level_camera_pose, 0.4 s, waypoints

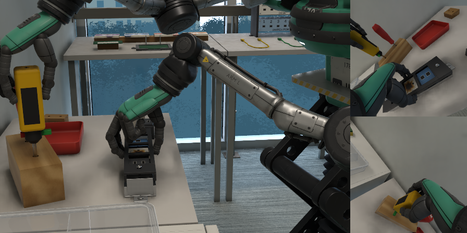R -249 207 793, 0 100 0, -90 0 -43, 35, tips 19 21 124, 20 72 126, 3 70 125, -12 69 121, -28 67 109. L -75 346 889, 0 100 1, 100 0 9, 51, tips 15 -14 124, 24 -80 125, 6 -80 125, -10 -42 56, -22 -42 51. Base. Camera 394, 0 30 95, 100 1 0
R438552448500600500410500457035t500500500i500500500m500500500r500500500l500500500 L481587472500600501600500509051t500500500i500500500m500500500r500500500l500500500 B500500500

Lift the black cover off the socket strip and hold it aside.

R438552448500600500410500457020t500539485i500476493m501488496r501496499 L482586472500600501600500509036t501480497i499510499m500512498l501501501
